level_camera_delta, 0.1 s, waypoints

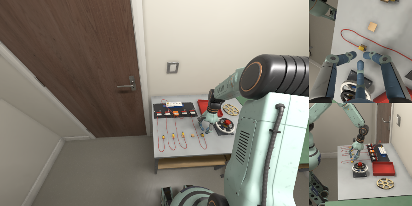R 345 632 335, -1 95 -33, 10 33 94, 18, tips 0 -20 146, 14 8 146, -14 8 146. Base. Camera 688, 0 74 68, 100 0 0

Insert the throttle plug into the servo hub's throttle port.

R501507505488484503501t500502501i502501501m498501501 B500500500
